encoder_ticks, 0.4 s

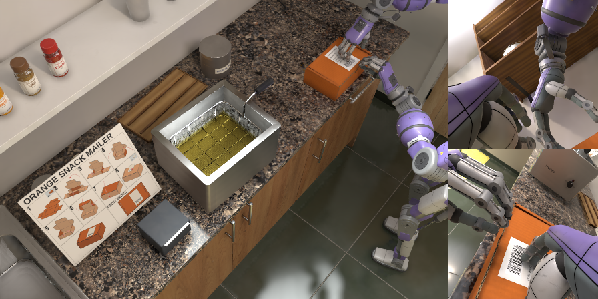R joints 78 40 -74 77 91 -64 -36, 522 -152 1010, -4 -12 -99, 39 91 -12, 75, tips 15 3 124, 21 91 125, 3 94 126, -13 92 121. L joints 30 12 -70 86 -100 -60 114, 465 -84 1033, 96 -21 -19, -19 4 -98, 16, tips 15 -31 124, 21 -62 125, 4 -62 125, -13 -62 121. Torso joints 536. Base. Camera 350 1197 2234, 27 -48 -83, -88 -48 -1
2938,2507,1201,2929,3087,1324,1640,75,15,3,124,21,91,125,3,94,126,-13,92,121,2388,2180,1256,3031,912,1361,3345,16,15,-31,124,21,-62,125,4,-62,125,-13,-62,121,536,0,0,2048

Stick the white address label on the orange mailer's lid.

2925,2541,1194,3015,3065,1327,1696,73,15,3,124,21,90,125,6,91,126,-13,92,121,2360,2222,1276,3121,963,1391,3281,23,15,-25,124,21,-68,125,4,-68,125,-13,-68,121,536,0,0,2048
